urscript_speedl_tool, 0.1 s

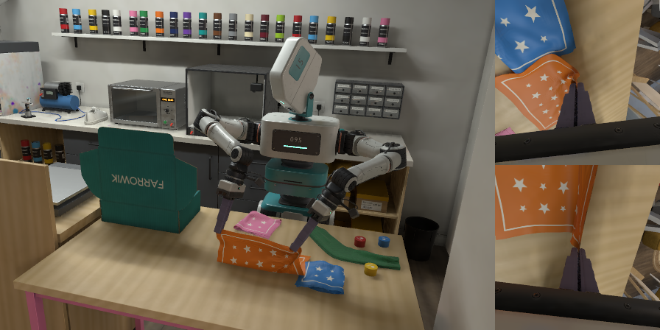R -72 630 1201, -27 92 -28, -36 -36 -86, 2. L 174 632 1104, -53 83 -14, -36 -37 -86, 2. Base. Camera 747, 1 32 95, 100 -4 0

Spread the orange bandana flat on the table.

speedl(in_tool([0.006, 0.021, 0.049, 0.06, 0.01, 0.00]), a=5) # right
rq_move(255) # right
speedl(in_tool([0.020, 0.014, 0.040, 0.03, 0.00, -0.04]), a=5) # left
rq_move(255) # left
set_base([0.000, 0.000, 0.00])
